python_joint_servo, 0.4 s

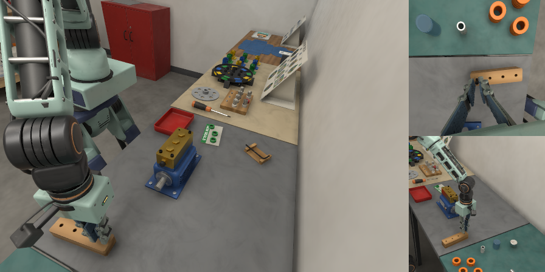R joints 44 46 -4 90 4 45 -154, 403 -402 65, 0 0 -100, -97 -25 0, 13. Torso joints 389. Base. Camera 651 -516 541, -22 73 -64, 92 37 10
arm.servo_j([0.775, 0.796, -0.068, 1.574, 0.070, 0.777, -2.696])
arm.gripper.move(0.013)
torso.move(0.389)
base.move(0.000, 0.000, 0.000)

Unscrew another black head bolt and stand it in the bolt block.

arm.servo_j([0.775, 0.788, -0.068, 1.575, 0.069, 0.784, -2.695])
arm.gripper.move(0.024)
